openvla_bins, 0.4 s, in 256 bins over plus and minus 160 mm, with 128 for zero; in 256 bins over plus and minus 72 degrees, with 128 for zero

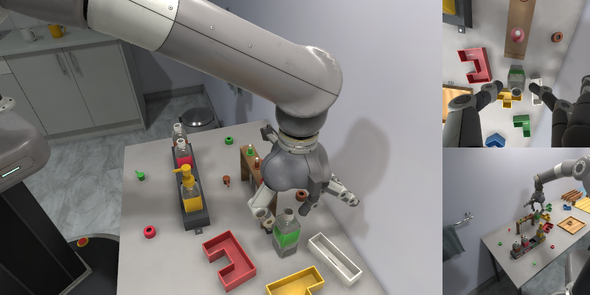R 131 129 550, 7 77 63, 94 -27 22, 53, tips 0 -39 176, 30 125 157, 0 37 178, -30 125 157. Base. Camera 578, -7 -77 -63

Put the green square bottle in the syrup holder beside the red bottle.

130 148 145 128 128 128 64 128 132 128 128 128 128 128 124 128 128 128 128 128 128 128
